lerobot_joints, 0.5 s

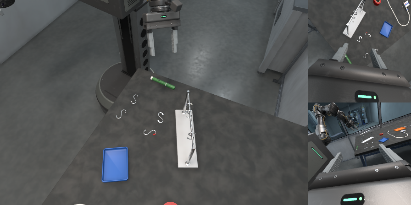R joints 58 33 -26 112 -60 28 -98, 469 -62 302, -13 99 -7, 99 13 -8, 110. L joints 20 135 -8 140 -65 5 11, 330 547 266, 39 37 -84, 79 -61 10, 67. Torso joints 671. Camera 785 833 754, -45 -33 -83, -57 82 -1
{"right_j1.pos": 58.3, "right_j2.pos": 33.1, "right_j3.pos": -26.1, "right_j4.pos": 112.5, "right_j5.pos": -59.9, "right_j6.pos": 28.0, "right_j7.pos": -98.5, "right_grip.pos": 100, "left_j1.pos": 19.8, "left_j2.pos": 134.6, "left_j3.pos": -7.7, "left_j4.pos": 139.9, "left_j5.pos": -64.8, "left_j6.pos": 5.3, "left_j7.pos": 11.4, "left_grip.pos": 61, "t1.pos": 670.7}

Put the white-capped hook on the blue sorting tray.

{"right_j1.pos": 58.4, "right_j2.pos": 33.0, "right_j3.pos": -26.2, "right_j4.pos": 112.4, "right_j5.pos": -59.9, "right_j6.pos": 28.0, "right_j7.pos": -98.4, "right_grip.pos": 100, "left_j1.pos": -4.2, "left_j2.pos": 141.6, "left_j3.pos": 0.1, "left_j4.pos": 130.1, "left_j5.pos": -69.4, "left_j6.pos": 6.5, "left_j7.pos": 29.6, "left_grip.pos": 48, "t1.pos": 670.3}
